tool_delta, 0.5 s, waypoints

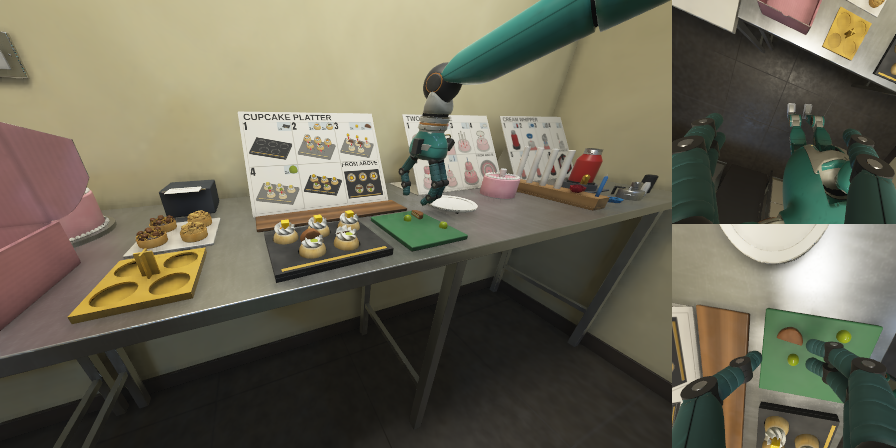R 204 161 545, -4 100 8, 53 9 -84, 48, tips 0 -33 146, 12 32 147, -12 32 147. L -341 -179 -17, 1 100 0, 77 -1 63, 126, tips 0 75 145, 12 -74 147, -12 -74 147. Base. Head -39 24. Camera 234, 0 41 91, 100 0 0

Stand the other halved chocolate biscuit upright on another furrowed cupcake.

R513508523490500513501t500500500i500500500m500500500 L500500500500500500500 B500500500
